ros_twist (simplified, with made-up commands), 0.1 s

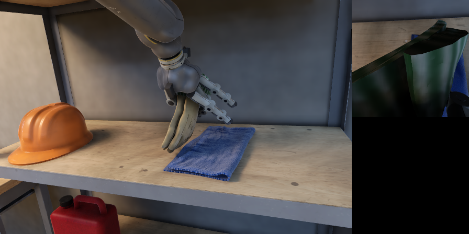R 725 -11 112, 55 -4 -83, -10 -99 -3, 4, tips 0 -4 176, 30 116 164, 0 23 178, -30 116 164. Camera 57 -213 299, 90 34 -28, 33 -94 -8

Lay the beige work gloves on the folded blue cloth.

twist: {linear: {x: -0.031, y: -0.219, z: -0.035}, angular: {x: -0.02, y: 0.12, z: -0.11}}
gripper: {position: 0.002}
thumb: {thumb_x: 0.000, thumb_y: 0.000, thumb_z: 0.000}
index: {index_x: 0.000, index_y: 0.000, index_z: 0.000}
middle: {middle_x: 0.000, middle_y: 0.016, middle_z: -0.004}
ring: {ring_x: 0.000, ring_y: 0.021, ring_z: -0.018}
